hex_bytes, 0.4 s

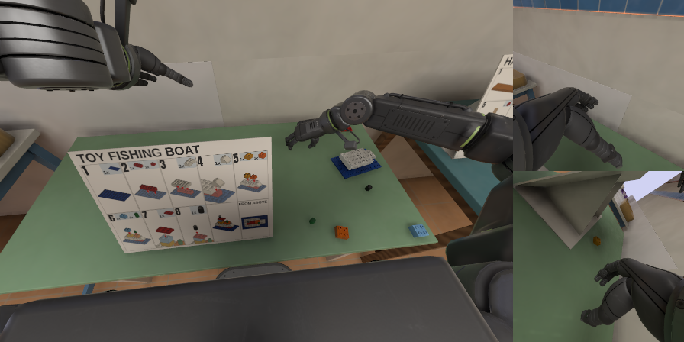R 145 427 387, 1 96 27, -100 0 0, 52, tips 13 7 104, 20 71 105, 6 71 105, -8 33 55, -18 32 50. L -166 172 341, 46 67 58, 79 -1 -61, 81, tips 13 10 103, 18 -89 104, 3 -89 105, -11 -90 102, -24 -88 86. Base. Camera 535, 0 83 56, 100 0 0

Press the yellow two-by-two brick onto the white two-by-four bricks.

826B178586E77694E15B4800800800800800800800800800800800800800800800800800800800800800000800800800800800800800800800800800800800800800800800800
